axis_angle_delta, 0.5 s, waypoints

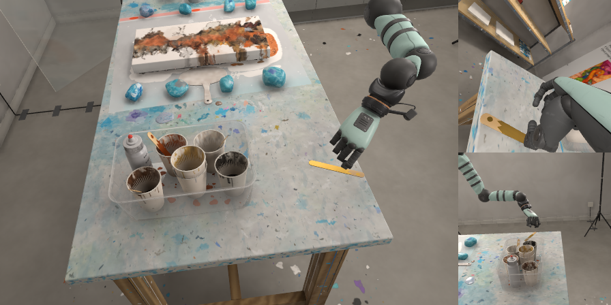R 488 244 946, 17 -28 -94, 97 21 11, 15, tips 16 25 109, 23 66 109, 5 43 74, -11 40 66, -27 38 59. Base. Camera 1082 447 1637, -46 -48 -75, -67 74 -6

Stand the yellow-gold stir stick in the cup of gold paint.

position: -3.4 3.6 -3.1; rotation: -1.00 -0.01 0.05 10.1; thumb: 0.0 0.0 0.0; index: 0.0 0.0 0.0; middle: 0.0 0.0 0.0; ring: 0.0 0.0 0.0; little: 0.0 0.0 0.0
